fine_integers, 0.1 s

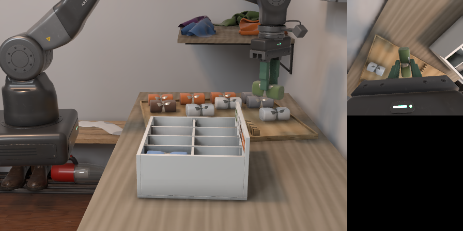R 694 -103 159, 1 0 -100, -78 -63 -1, 28. Base. Camera 363 -1267 419, 7 96 -28, 100 -7 0
69356,-10319,15854,-28305,13523,-69,2789,0,0,0

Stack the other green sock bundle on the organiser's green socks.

66063,-12477,16780,-29406,11162,-59,1541,0,0,-1
